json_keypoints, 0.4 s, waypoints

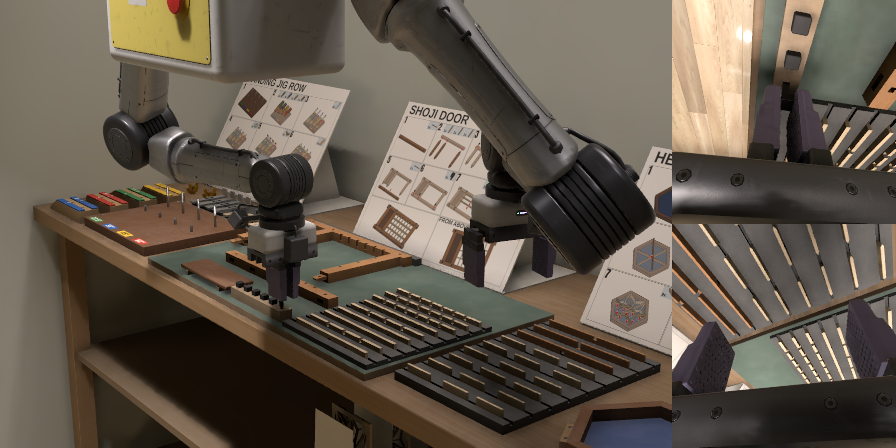R 304 -220 153, 0 0 -100, -96 26 0, 94. L 161 115 63, 0 0 -100, 100 -1 0, 10. Base. Camera -652 -1125 581, 57 78 -27, 80 -59 -1
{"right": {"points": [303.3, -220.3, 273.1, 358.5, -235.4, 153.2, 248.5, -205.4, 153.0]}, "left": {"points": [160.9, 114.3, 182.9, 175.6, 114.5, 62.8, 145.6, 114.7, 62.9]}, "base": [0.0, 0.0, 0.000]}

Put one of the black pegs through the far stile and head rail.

{"left": {"points": [216.2, 131.3, 211.9, 226.1, 131.8, 91.9, 205.9, 131.9, 91.9]}}
